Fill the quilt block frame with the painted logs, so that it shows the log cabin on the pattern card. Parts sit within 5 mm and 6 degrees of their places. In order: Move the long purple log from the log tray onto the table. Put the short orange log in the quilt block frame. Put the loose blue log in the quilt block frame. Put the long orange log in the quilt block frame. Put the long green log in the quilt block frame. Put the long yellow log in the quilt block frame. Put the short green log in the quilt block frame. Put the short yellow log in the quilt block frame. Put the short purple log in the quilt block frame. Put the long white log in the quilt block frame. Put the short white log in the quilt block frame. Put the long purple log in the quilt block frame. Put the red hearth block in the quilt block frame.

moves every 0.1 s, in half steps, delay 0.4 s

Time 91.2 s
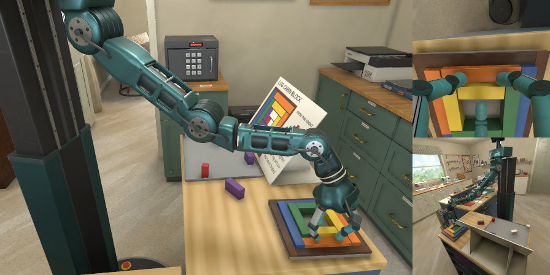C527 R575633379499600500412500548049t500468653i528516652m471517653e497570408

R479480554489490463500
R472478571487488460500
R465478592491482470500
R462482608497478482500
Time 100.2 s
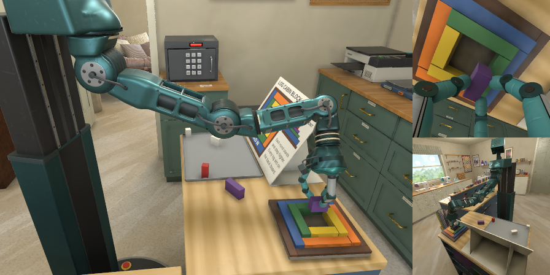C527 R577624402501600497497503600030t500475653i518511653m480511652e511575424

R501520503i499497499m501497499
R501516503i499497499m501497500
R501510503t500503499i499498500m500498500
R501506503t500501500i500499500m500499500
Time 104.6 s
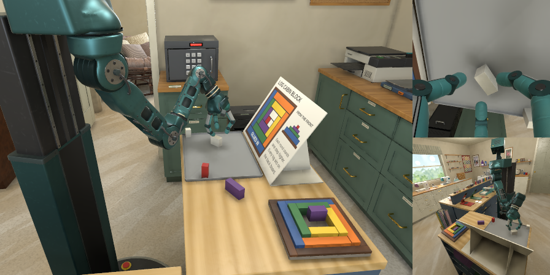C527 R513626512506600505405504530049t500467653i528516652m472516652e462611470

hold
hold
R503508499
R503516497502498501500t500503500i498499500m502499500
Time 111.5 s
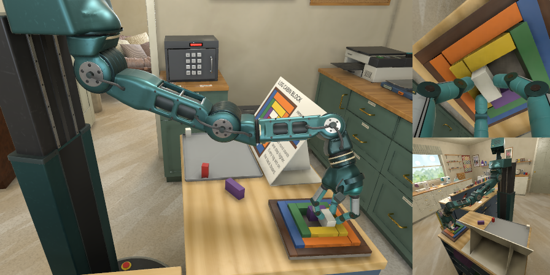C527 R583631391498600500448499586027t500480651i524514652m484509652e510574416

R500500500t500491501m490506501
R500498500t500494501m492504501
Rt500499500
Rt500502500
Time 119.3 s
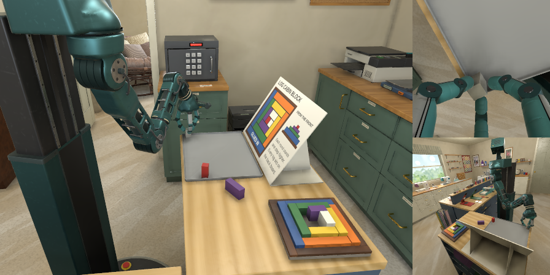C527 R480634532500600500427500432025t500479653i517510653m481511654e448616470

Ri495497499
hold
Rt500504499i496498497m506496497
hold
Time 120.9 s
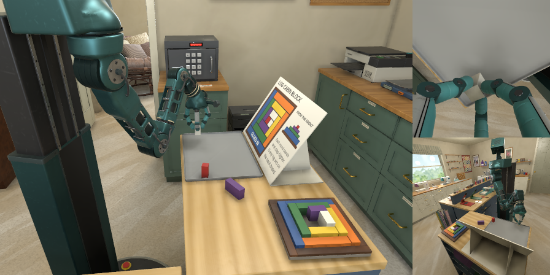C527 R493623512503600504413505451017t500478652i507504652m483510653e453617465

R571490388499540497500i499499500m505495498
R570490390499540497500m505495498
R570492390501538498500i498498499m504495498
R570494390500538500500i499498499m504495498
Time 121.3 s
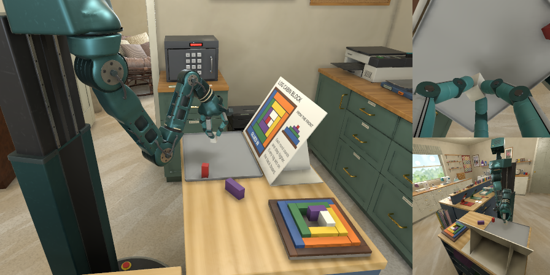C527 R508620488508600506403509478017t500478652i507504652m482510653e459619455

R571494388500538500500i499498499m504495497
R571494388500538500500m504495497
R572496389499538502500i499499499m504495497
R572498389499540504500m504495498
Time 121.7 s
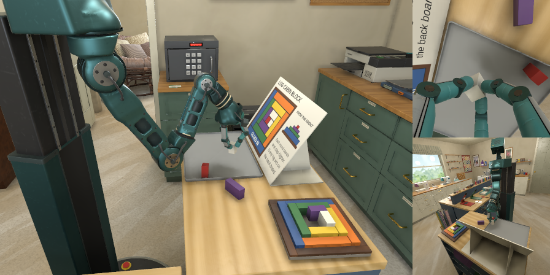C527 R523618464510599504401510507017t500478652i507504652m483510653e468618447

R572498390499538504500m504495498
R572498390501538503500i499499500m504495498
R571500388501538503500i499498500m504495498
R571504388500538500500m504495498
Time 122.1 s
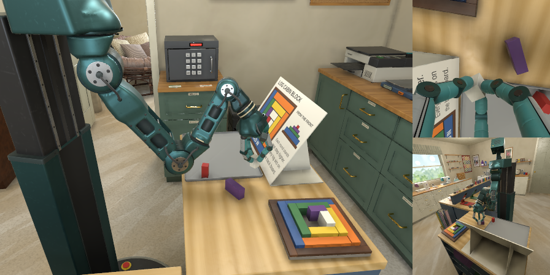C527 R539617439509600502407508535017t500478652i507504652m483510652e478614437

R570508390501538498500i499498499m504495498
R565510399501536498500i499498499m504495498
R559514412501532496500i499498499m504495498
R542518438499522496500i499498499m504495498
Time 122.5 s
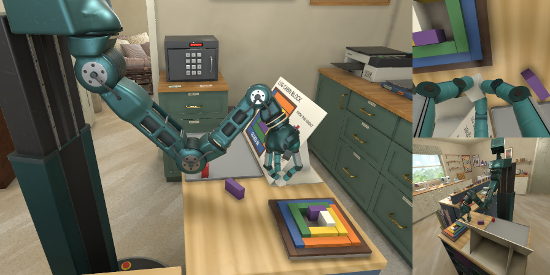C527 R554617415506600501420504560017t500478652i507504652m482510653e489606427

R526520464499512497500i499498499m504495498
R511514485499506497500i499498499m504495498
R503504497i499498499m504495498
Ri499499499m504495498
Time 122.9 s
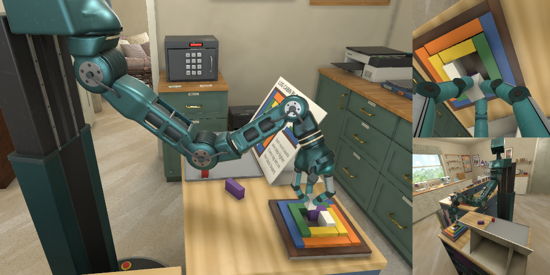C527 R568620393506600501440503580017t500478652i507504652m482510653e498595417

Ri499499499m504495498
Rm504495498
Ri499498500m504495498
R501500503i499498500m504495498
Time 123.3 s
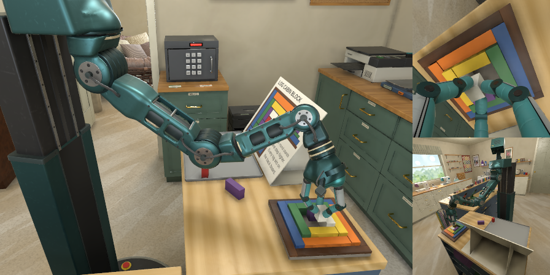C527 R572622388507600500445504583017t500478652i507504652m482510653e499593415

R503502503502502501500i499498500m504495498
R504508501i499498499m504495498
R502514501i499498499m504495498
R498518499i499498499m504495498
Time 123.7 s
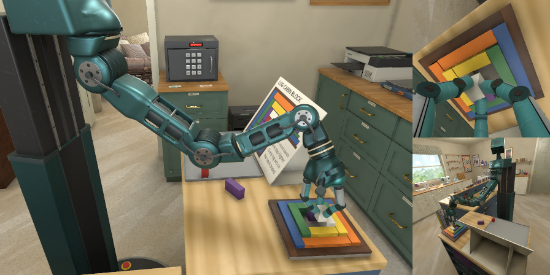C527 R572622388507600500444504583017t500478652i507504652m482510653e499594415

R498518499i500498499m504495498
R501520498i500498499m504495498
R501524498i500498499m504495498
R499524496i499498499m504495498
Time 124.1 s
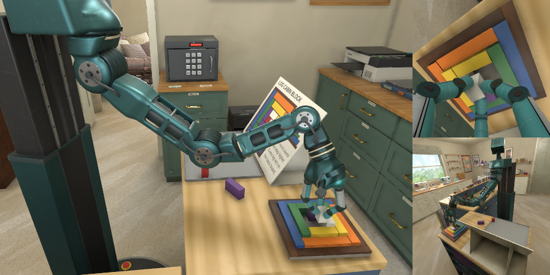C527 R572624388507600501445503584017t500478652i507504653m482510653e499593415

R499518496i499498500m504495498
R499512496i499498500m504495498
R501510496i499498499m504495498
R501508498t500502499i500499499m502498499
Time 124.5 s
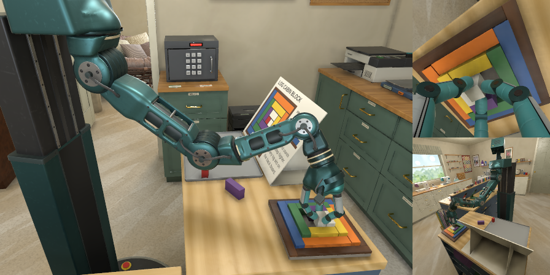C527 R572629388507600501445503584017t500478652i507504652m482510653e498595415

R500506500t500501500m501500500
Rt500499500i501501500m499500500
Rt500498500i502501500m499501500
R500502500t500497500i503502500m498501499
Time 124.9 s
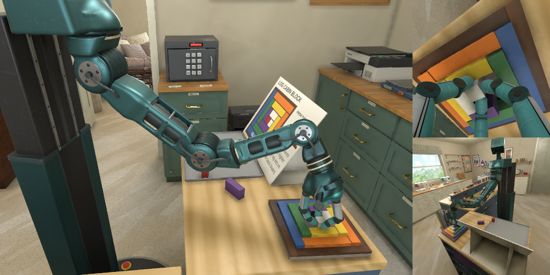C527 R572632387507600501445503584017t500478652i507504653m482510653e497596415

R500500500t500496500i503502500m498501499
R500498500t500490501i510506500m494504499
Rt500489501i514508500m495503500
Rm497501500
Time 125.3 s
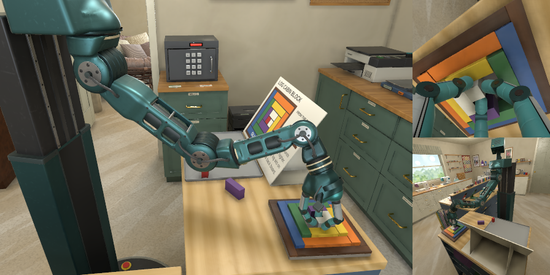C527 R572632387507600500445504584019t500478652i508505652m481511653e497596415

Rt500498500
Rt500503500
R500496500t500505500
R500486500t500505500i501501501e500484500
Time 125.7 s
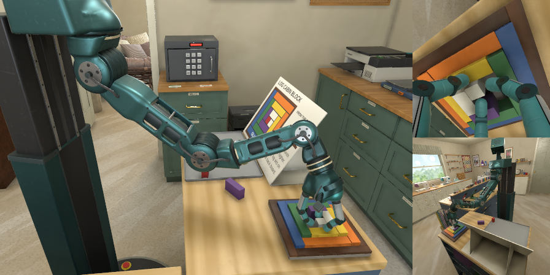C527 R572632387507600501445503584035t500469652i516509652m476514652e497596415

R500470500e500468500
R500456500t500502500e500458500
R498448499e503456499
R500450500e503456499
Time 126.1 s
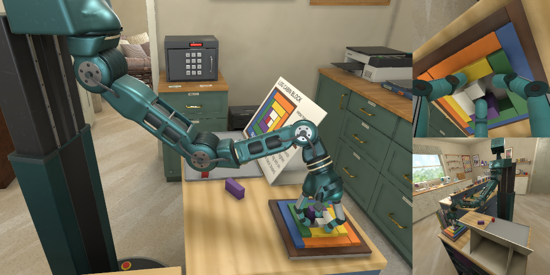C527 R572632387507600501445503584041t500469652i523513652m476514652e497596415

R500458500e502458501
R500462500e500458500
R500458500e500456500
R500456500e500456500
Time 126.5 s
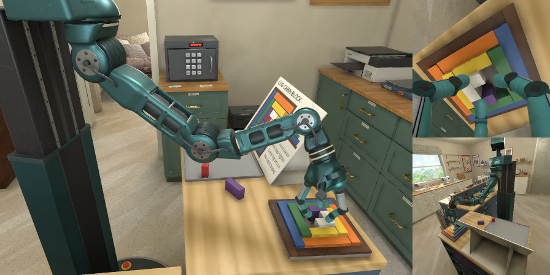C527 R572623387507600501445503584039t500473652i524514653m476514652e497588414

R500456500e500458500
R500460500e500458500
R500468500e497460501
R500484500e497474501
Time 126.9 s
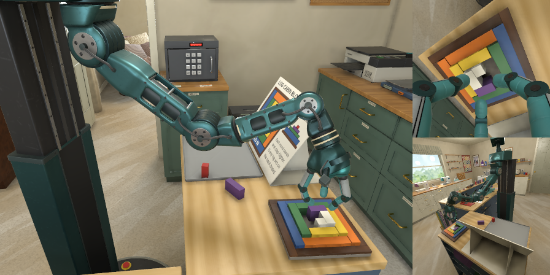C527 R572613387507600501445503584039t500473652i524514653m476514652e497578414

hold
hold
hold
hold
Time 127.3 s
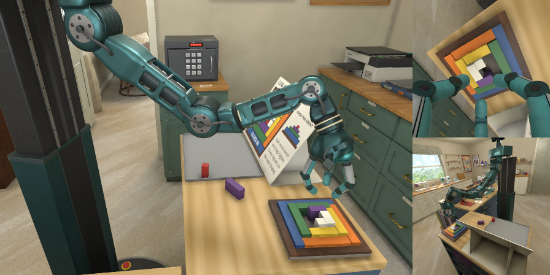C527 R572605387507600501445503584039t500473652i524514653m476514652e497569415

R495482503500510500500t500496500i503502500m497502500
R489468507501524496500t500495500i504502500m496502500
R483466516500540481500
R476476522500554466500
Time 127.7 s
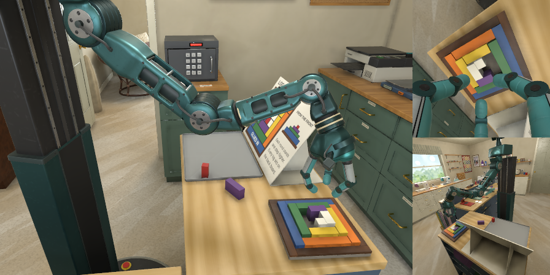C527 R572605387507600501445503584039t500473652i524514653m476514652e497568415

R472486523501560450500t500499500
R470492522503558438500
R470498522511556432500
R469502524519556433500
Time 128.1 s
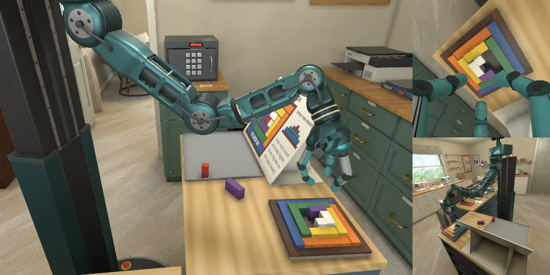C527 R570599389513599499461506592047t500468652i527516653m473516652e496570417

R469504524530554436500
R469504524540552439500
R469506524550548447500
R469508526561546452500
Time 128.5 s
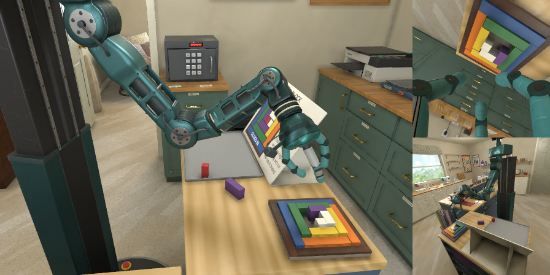C527 R565597393553584489508508599048t500467652i528516653m472516652e481584423

R469508526569544461500
R466510527573542468500
R466510527577540474500
R468512528580538479500
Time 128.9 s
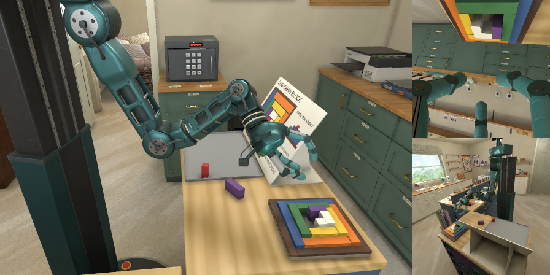C527 R559597399580558483541468585048t500467652i528516653m472516652e465593427

R468512528581536483500
R468512528582536486500
R469514526581536488500
R469516526582536492500
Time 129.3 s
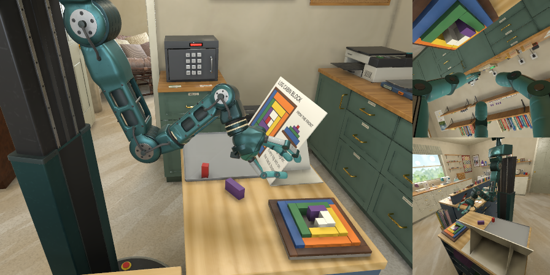C527 R552599405588545483548421539048t500467652i528516653m472516652e456597426

R468516528583536495500
R468516528582538498500
R468518528580540504500
R469520526579542510500
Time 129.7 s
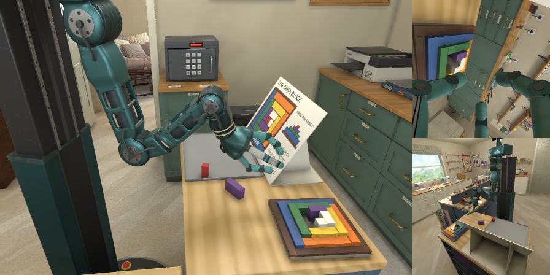C527 R545602411588545486540413473048t500467652i528516653m472516652e448598425

R471522527574546519500
R473522527571548526500
R475520526565550535500
R476522522556550541500
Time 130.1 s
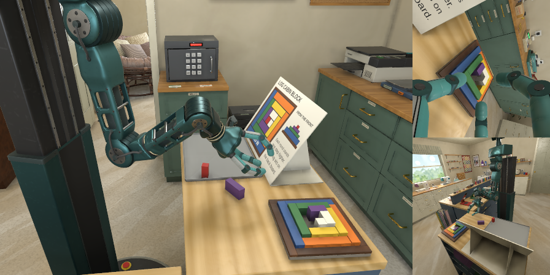C527 R538605417584553490523448418048t500467652i528516653m472516652e439600426

R479522521546550546500
R481522519538552552500
R484524518530552560500
R486526519522554563500
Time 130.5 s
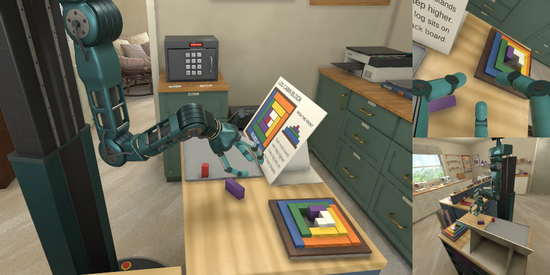C527 R531611423569572495493500400048t500467652i528516653m472516652e435600427

R486532519514556557500
R484538518509554545500
R485540514504540526500
R489536509501524509500
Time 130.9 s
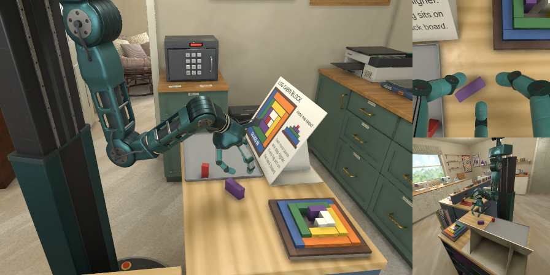C527 R526616427534594499452516414048t500467652i528516653m472516652e443599426

R492522504499510502500
hold
hold
hold
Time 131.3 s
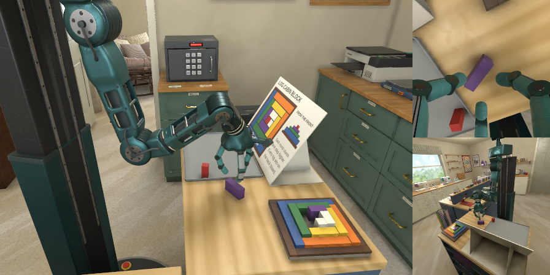C527 R522624431501600500421500439048t500467652i528516653m472516652e450598427

hold
R498514499
R499528497501500498500t500503500i497498500m502499500
R501532498t500505500i495497500m504498500
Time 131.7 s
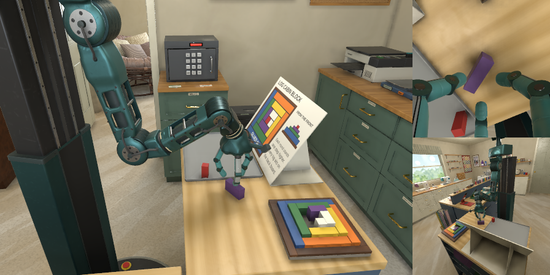C527 R521627431500600500418499443048t500467652i528516653m472516652e448599427

R500530500t500505500
R500524500t500505500i495497500m504498500
R500516500t500505500i495497500m504498500
R500508500t500505500i495497500m504498500
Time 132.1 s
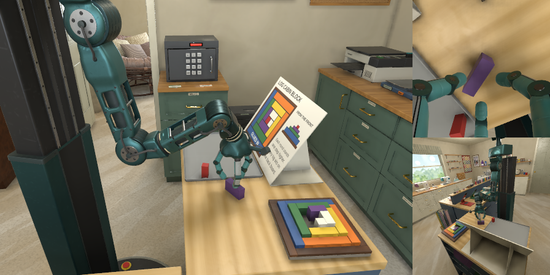C527 R521630431500600500418500443048t500468652i528516653m472516652e446599427

Rt500499500i495497500m504498500
Rt500499500i499500499m504497500
Rm505497500
Rm505497500
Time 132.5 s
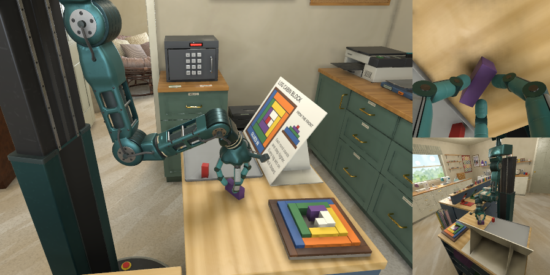C527 R521635431500600500418500443035t500474652i522513653m477513652e444599427

Rm505497500
Rm506497499
Rt500504498i498499499m503498498
Rt500506498i496497498m504497497
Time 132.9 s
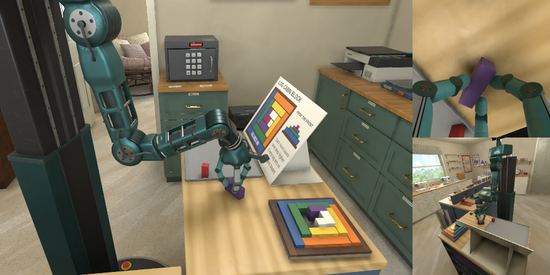C527 R521636431500600500418500443032t500473653i519511653m480511653e444599427

Rm503498498
R500496500
R500480500i498498500
R505464497500502500500
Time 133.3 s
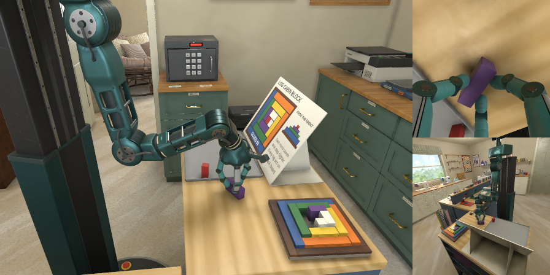C527 R521636431500600500418500443029t500473653i520511652m484509653e444599427

R525454481502508501500
R546450460502516501500
R568454442500522500500
R583462429498528499500
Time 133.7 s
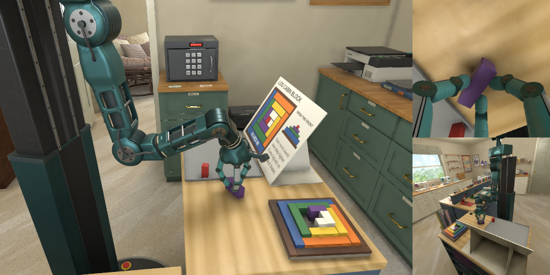C527 R521634431500600500418500443028t500473653i518511651m484509652e444599427

R589470423500530500500i498498499m503497499
R589476423500530500500i498498499m502497499
R589482423498530499500i498497499m502497499
R588490425499530497500i498497499m502497499
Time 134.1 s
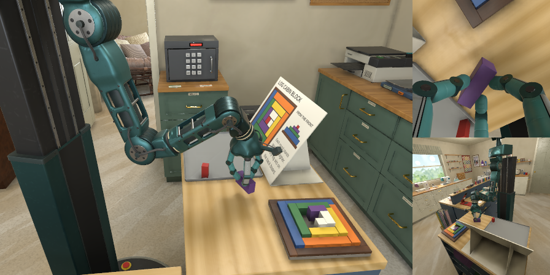C527 R530624423501600500412501452028t500473653i518511652m484509652e456596424

R580500431499528497500i498497499m502497499
R568508442499524497500i499497499m502497499
R548516460499516497500i499497499m502496499
R526522479499508497500i499497499m502496499
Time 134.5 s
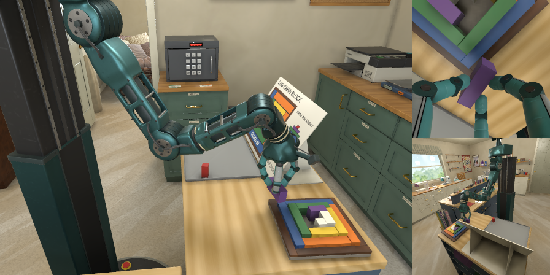C527 R550619407500600500404500473028t500473653i518511652m484509652e475588417

R509516492i499497499m502496499
Ri499497499m502496499
Ri499497499m502496498
Ri499497499m502496498
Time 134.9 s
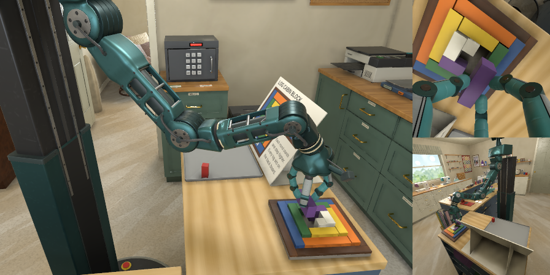C527 R565620394500600501400500491028t500473653i518510652m484509653e486578411

R500502500i499497499m502497498
R500502500498500499500i499497499m501497499
R499504502498502499500i499497499m501497499
R501510503i499497499m502497499
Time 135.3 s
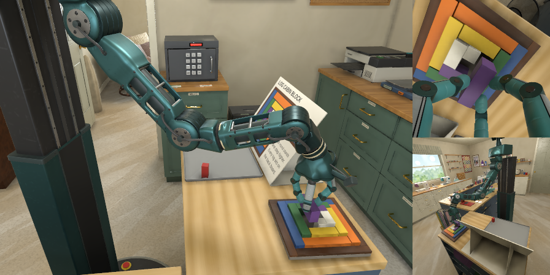C527 R566622393501600500400501492028t500473653i518510652m484509653e486578411

R499516502i499497499m502497499
R500518500i499497499m502497499
R500518500i499497499m502496499
R500518500i499497499m502496498
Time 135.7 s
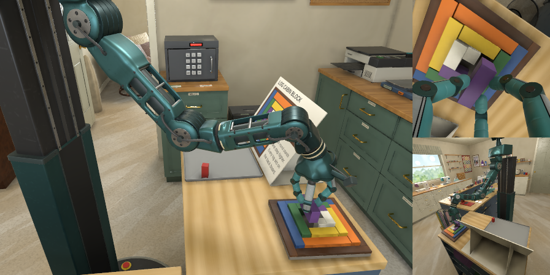C527 R566622393501600499400501492028t500473653i518510652m484509652e486578411

R500518500i499497499m502496498
R497518501i499497499m502497498
R497518501i499497499m501497499
R498514499i499497499m501497499
